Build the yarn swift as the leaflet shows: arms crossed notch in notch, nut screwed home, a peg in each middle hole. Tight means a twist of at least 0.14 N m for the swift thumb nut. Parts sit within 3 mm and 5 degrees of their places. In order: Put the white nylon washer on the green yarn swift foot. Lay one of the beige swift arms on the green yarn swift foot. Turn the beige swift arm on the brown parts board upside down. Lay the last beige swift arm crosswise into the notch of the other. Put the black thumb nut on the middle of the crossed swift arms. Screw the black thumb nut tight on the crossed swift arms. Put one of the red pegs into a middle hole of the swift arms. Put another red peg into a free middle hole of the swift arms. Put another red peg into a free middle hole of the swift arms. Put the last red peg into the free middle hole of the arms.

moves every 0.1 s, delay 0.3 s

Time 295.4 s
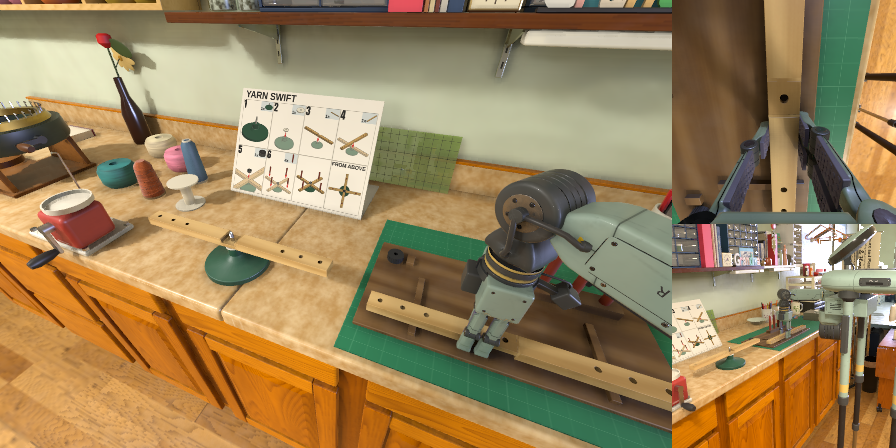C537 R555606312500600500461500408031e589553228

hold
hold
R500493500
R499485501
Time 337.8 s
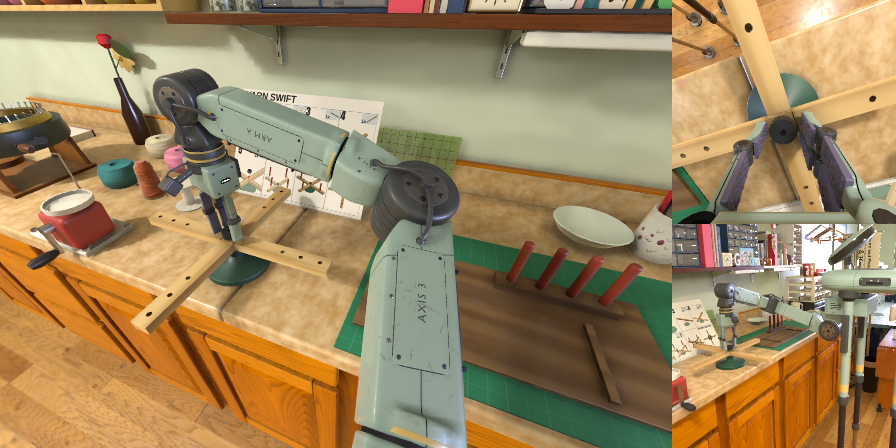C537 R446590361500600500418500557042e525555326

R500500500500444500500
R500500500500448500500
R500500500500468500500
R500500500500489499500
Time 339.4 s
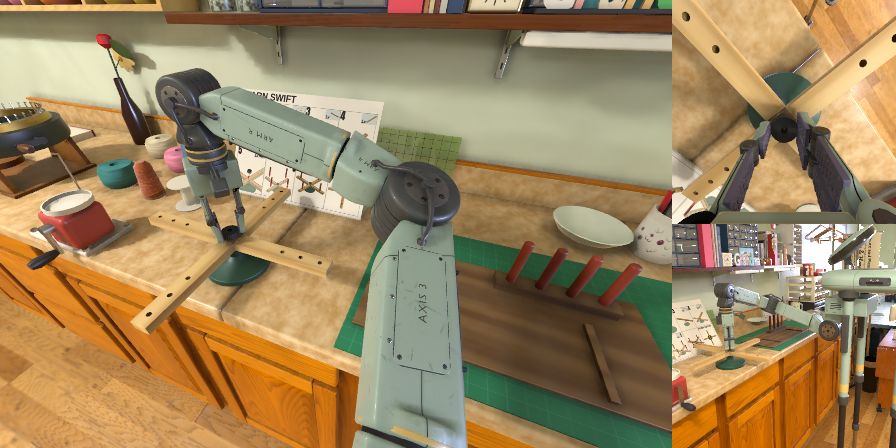C537 R446590361500600500407500464032e525555326

R499501500500557500500
R499501500500557500500
R499501500500558500500e500492496
R499501500500558500500e500496498
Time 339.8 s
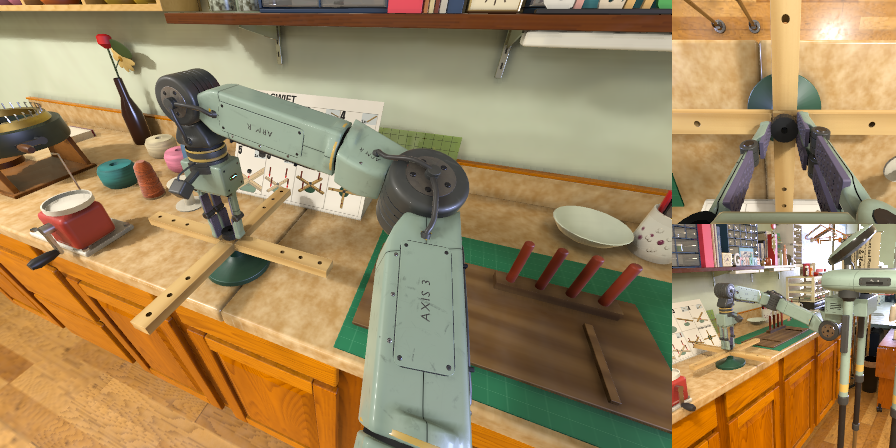C537 R446590361500600500412500548032e525550324

R498501500501557500500e500499499
R498501500501557500500e500501500
R498501501500557501500
R498501501500556501500e500502501
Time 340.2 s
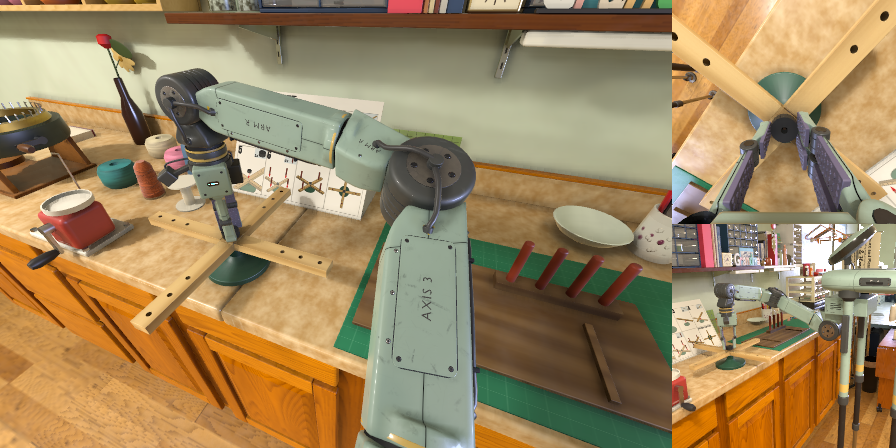C537 R446589361500600500469500595032e526546322

R499501501501544500500
R500500500500489500500e500497499
hold
hold
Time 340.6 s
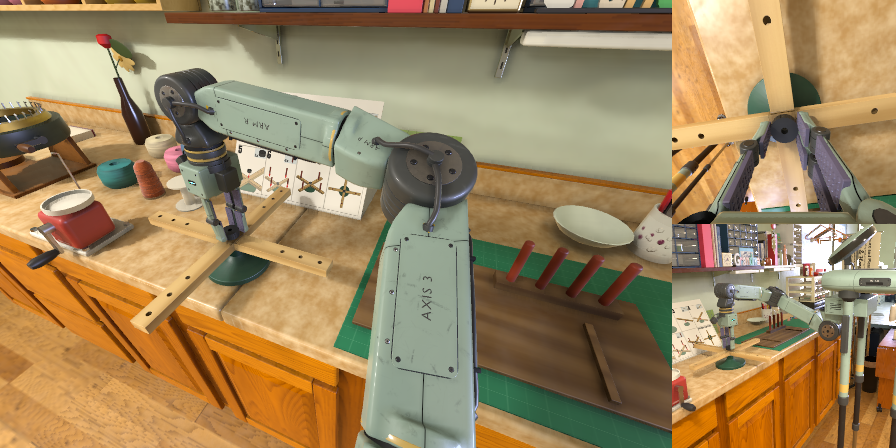C537 R446589361500600500561500579032e525545322

hold
hold
R501500500499505500500
R501500500499509500500e500503501
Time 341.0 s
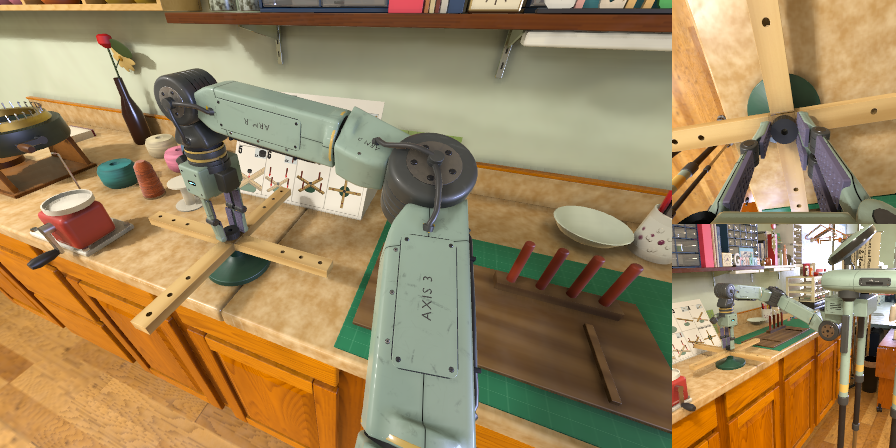C537 R446590361500600500553500585032e526545322

R501500500500508500500
hold
hold
R501500500500500500514
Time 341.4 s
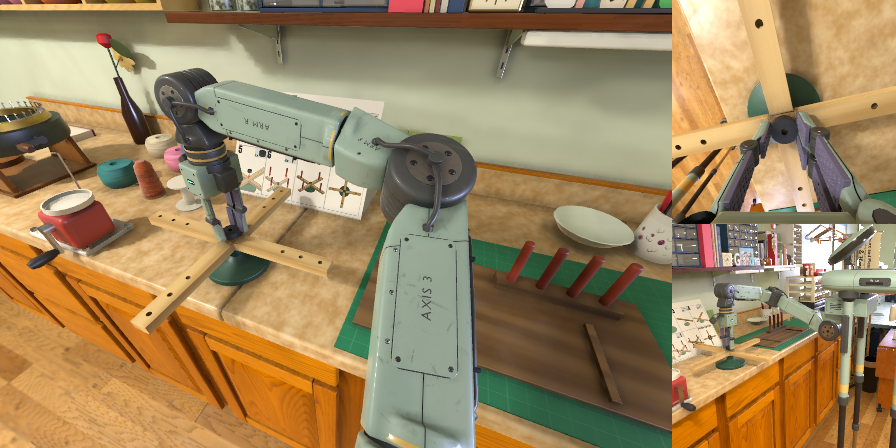C537 R446589361500600500559500581032e525545322

hold
hold
hold
R500499500499501500495
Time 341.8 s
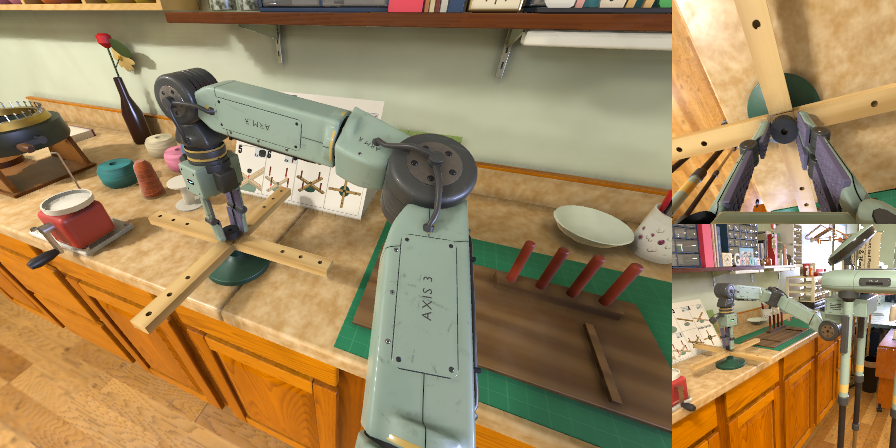C537 R446589361500600500560500580035e526545322

R500494499
R503488499500500500500
R514483498
R528482497500499500500
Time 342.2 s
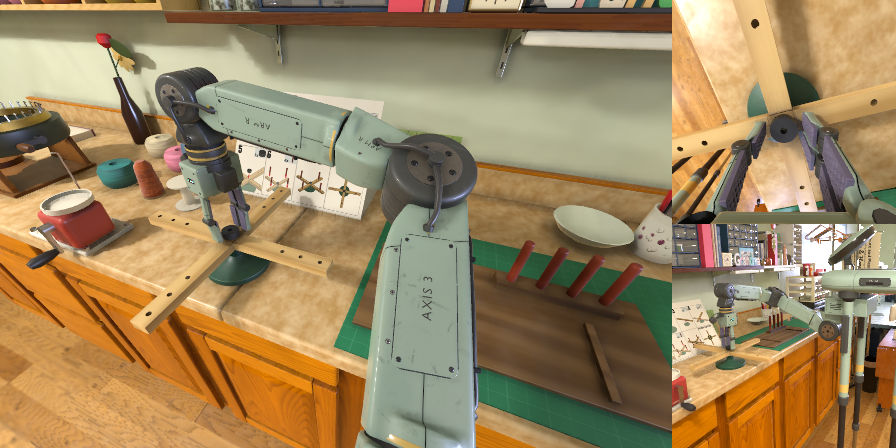C537 R446589361500600500561500579045e526545322

R543488494500498500500
R554494492500498500500
R559497492500498500500
R561498492499497500500e548508477
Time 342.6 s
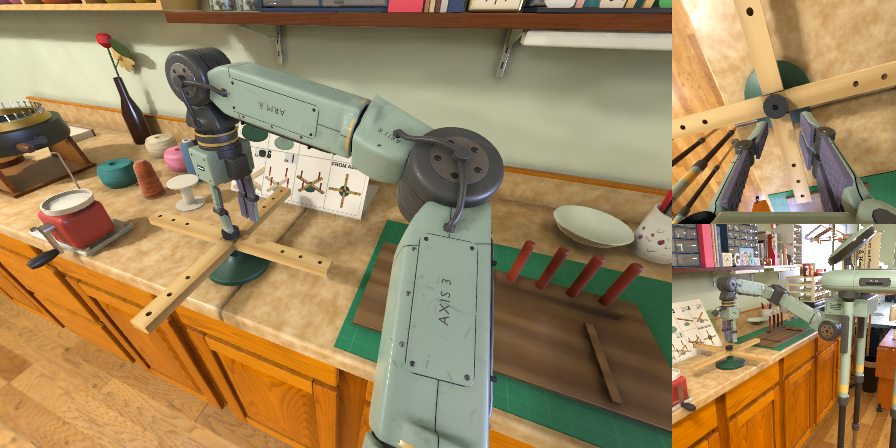C537 R455582360500600500560500580040e530542319

R562498491499497499500e546511475
R562498491499497499500
R562498492499496500500
R561498492499496500500
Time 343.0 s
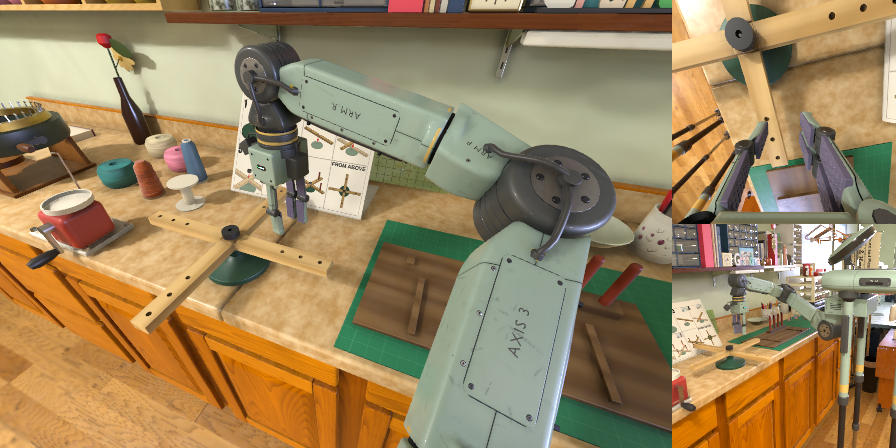C537 R480581356499600500557500582040e551543309

R562498492500496499500
R560498491500496499500e528501463
R561498491499497499500e524496460
R562498491499497499500e522502463
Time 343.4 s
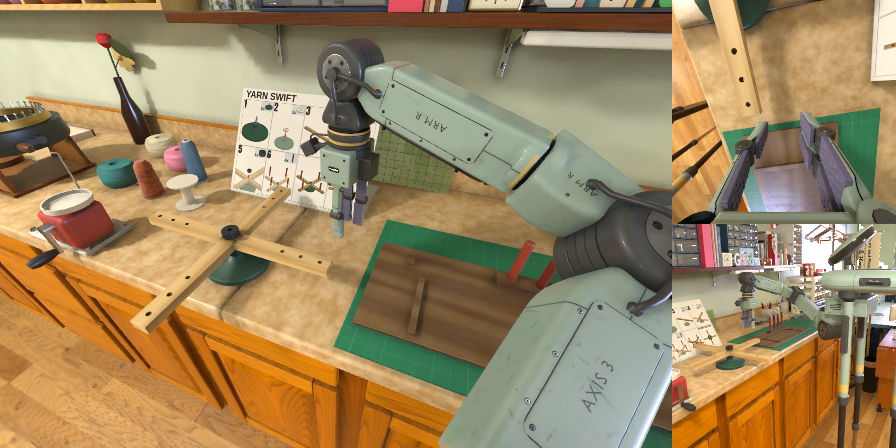C537 R507579352499600500552500585040e569548296

R562498492499496500500e518498462
R560498492500496500500e514496464
R561497491500497499500e512502469
R562497492500497499500e509500471
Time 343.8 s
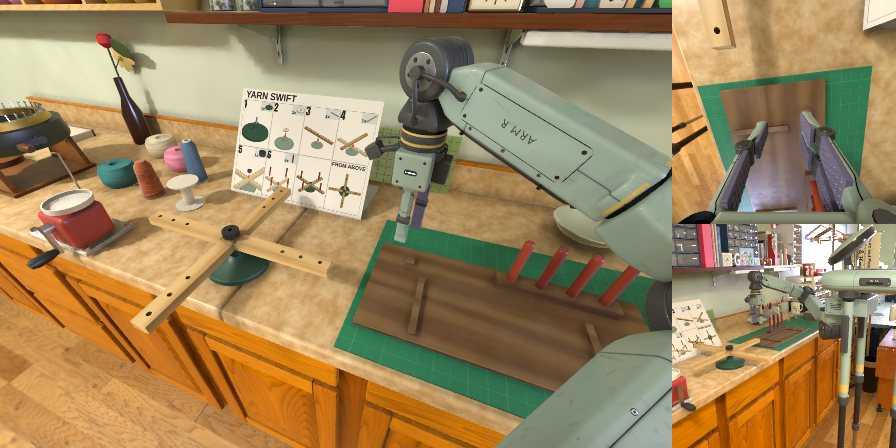C537 R534579347499600500547500588040e581550279

R562498492500496499500e505494473
R559498492500496499500e505499478
R553498493500497499500e505504486
R546500494500498499500
